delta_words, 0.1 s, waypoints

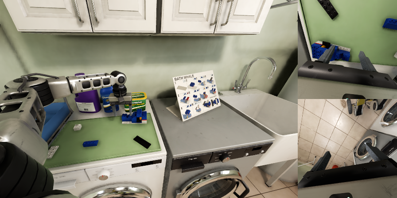R 376 244 -70, 0 100 0, -81 0 59, 110. L -146 367 501, 0 100 1, -100 0 -6, 75. Base. Head 36 29. Camera 1331, 0 48 88, 100 0 0

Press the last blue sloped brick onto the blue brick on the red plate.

R right 0 L left 46 near 36 tipnear 1 cw 2 E496501
